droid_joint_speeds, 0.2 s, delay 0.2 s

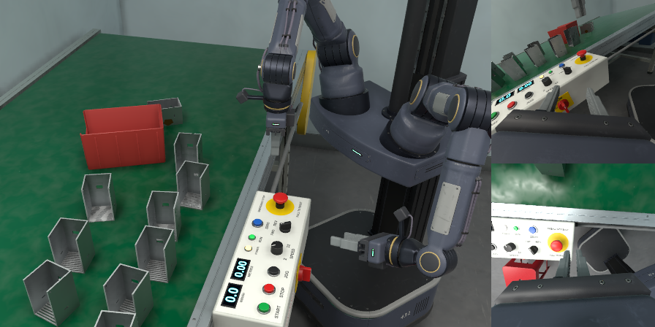R joints -33 48 2 82 -20 64 82, 465 50 912, -1 0 -100, -59 -81 1, 11. L joints 43 52 -8 86 55 81 3, 455 325 806, 34 -90 -29, -90 -22 -39, 52. Torso joints 464. Camera 1139 992 1659, -43 -70 -57, -85 52 1

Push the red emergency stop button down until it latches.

[-0.11, 0.36, -0.06, -0.30, 0.06, -0.02, 0.28, 1.00, 0.27, 0.42, 0.13, -0.13, 0.41, 0.04, 0.13, 0.58, 0.000]
